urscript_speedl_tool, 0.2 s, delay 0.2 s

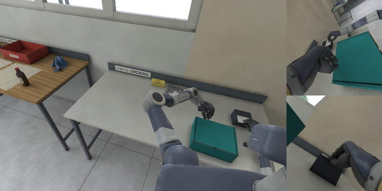R 792 841 687, 5 44 90, 3 -90 44, 0, tips 15 40 125, 21 52 126, 4 51 125, -13 48 122, -28 49 109. L 455 747 642, 17 98 -9, -98 17 -3, 3, tips 15 -38 125, 21 -56 126, 4 -56 125, -13 -56 122, -27 -59 109. Base. Camera 923, 2 66 75, 100 -4 0

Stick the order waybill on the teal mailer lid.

speedl(in_tool([0.000, 0.000, 0.000, 0.00, 0.00, 0.00]), a=5) # right
rq_move(254) # right
set_thumb([0.000, 0.000, 0.000]) # right
set_index([0.000, 0.000, 0.000]) # right
set_middle([0.000, 0.000, 0.000]) # right
set_ring([0.000, 0.000, 0.000]) # right
set_little([0.000, 0.000, 0.000]) # right
speedl(in_tool([0.000, 0.000, 0.000, 0.00, 0.00, 0.00]), a=5) # left
rq_move(246) # left
set_thumb([0.000, 0.000, 0.000]) # left
set_index([0.000, 0.000, 0.000]) # left
set_middle([0.000, 0.000, 0.000]) # left
set_ring([0.000, 0.000, 0.000]) # left
set_little([0.000, 0.000, 0.000]) # left
set_base([0.000, 0.000, 0.00])
